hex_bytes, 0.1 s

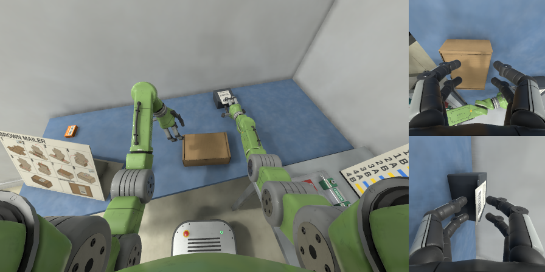R 154 696 718, -23 26 94, -7 -97 25, 33, tips 19 -25 146, 18 24 147, -18 25 146, -18 -25 147. L -122 603 429, 34 94 2, -7 0 100, 59, tips 19 38 147, 18 -37 146, -18 -38 146, -18 38 147. Base. Head -2 56. Camera 773, 0 83 56, 100 0 0

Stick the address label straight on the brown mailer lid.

800800800800800800C637F38337FF8007C280A8007CF80180084180180080080080080080088E800800800800800800800800800800800800800800800800800
